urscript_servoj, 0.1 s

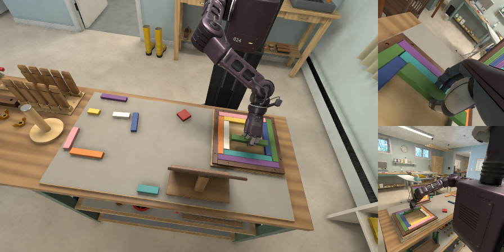R joints 95 -1 -113 83 57 -60 89, 534 140 78, 0 0 -100, 98 20 0, 19, tips 13 24 104, 20 55 105, 5 55 105, -8 35 48, -18 34 44. Torso joints 648. Base. Camera 984 -17 665, -58 -12 -81, -32 94 9
servoj([1.6499, -0.0234, -1.9750, 1.4468, 0.9988, -1.0544, 1.5485])
rq_move(196)
set_thumb([0.013, 0.024, 0.104])
set_index([0.020, 0.055, 0.105])
set_middle([0.005, 0.055, 0.105])
set_ring([-0.008, 0.035, 0.048])
set_little([-0.018, 0.034, 0.044])
set_torso([0.648])
set_base([0.000, 0.000, 0.0000])

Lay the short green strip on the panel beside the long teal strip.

servoj([1.6428, -0.0211, -1.9791, 1.4496, 0.9894, -1.0442, 1.5444])
rq_move(242)
set_thumb([0.014, 0.041, 0.099])
set_index([0.019, 0.047, 0.103])
set_middle([0.005, 0.045, 0.101])
set_little([-0.018, 0.035, 0.043])
